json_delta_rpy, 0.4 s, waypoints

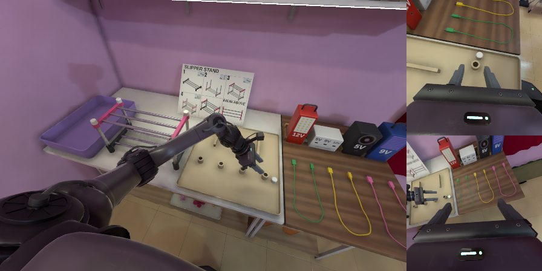R 411 -347 344, 67 11 -73, 0 -99 -15, 110. L 586 -5 81, 19 -67 -72, -96 -27 0, 46. Base. Head 26 45. Camera 127 34 664, 63 31 -71, 44 -90 0

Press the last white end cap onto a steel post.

{"right": {"position": {"x": 0.0, "y": 0.2, "z": 0.1}, "rotation": {"roll": 0.0, "pitch": -0.1, "yaw": 0.0}}, "left": {"position": {"x": -1.6, "y": -37.2, "z": -16.4}, "rotation": {"roll": 0.1, "pitch": 0.2, "yaw": -7.2}}, "base": {"forward": 0.0, "left": 0.1, "turn_left": 0.0}}
